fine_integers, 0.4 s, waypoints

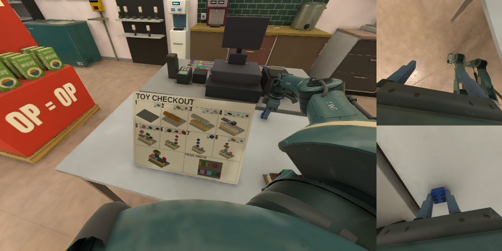R 398 -706 20, 0 1 -100, -63 78 0, 30. L 261 400 247, 0 0 -100, 0 -100 0, 110. Base. Head -29 45. Camera 101 -39 507, 62 -34 -70, -48 -88 0
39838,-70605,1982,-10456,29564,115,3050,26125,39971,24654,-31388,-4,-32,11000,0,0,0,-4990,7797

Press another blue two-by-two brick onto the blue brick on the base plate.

39704,-70137,4699,-10198,29656,109,0,26134,39965,24668,-31388,-4,-33,11000,17,3,-2,-4971,7794
